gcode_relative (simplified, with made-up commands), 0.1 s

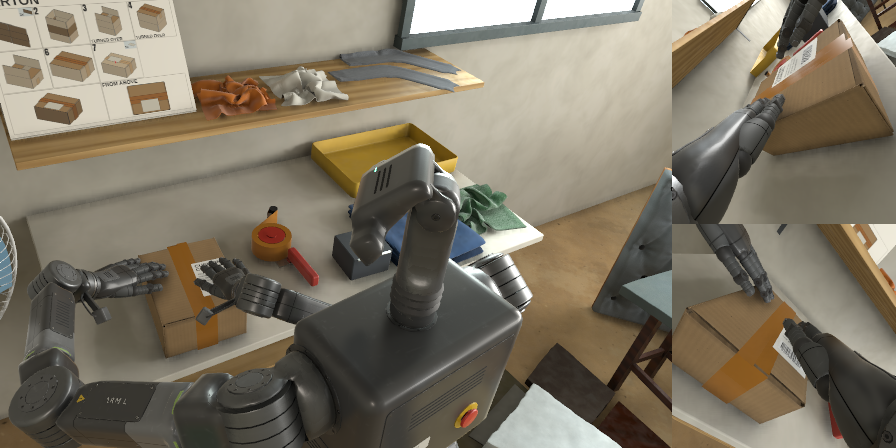R 468 35 897, 25 -11 -96, 96 -4 26, 28, tips 55 104 75, 27 143 97, 4 151 105, -18 145 97, -40 123 85. L 598 202 873, 18 -20 -96, -25 94 -24, 29, tips 56 -104 74, 27 -143 97, 4 -153 102, -17 -142 101, -40 -123 85. Base. Camera -330 449 1805, 60 -53 -60, -60 -79 10

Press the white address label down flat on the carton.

T1 G91 G1 X-0.2 Y-0.1 Z-2.2 A0.0 B0.0 C0.0 S28.6
T2 G91 G1 X-0.1 Y0.2 Z-2.7 A0.0 B0.0 C0.0 S29.0
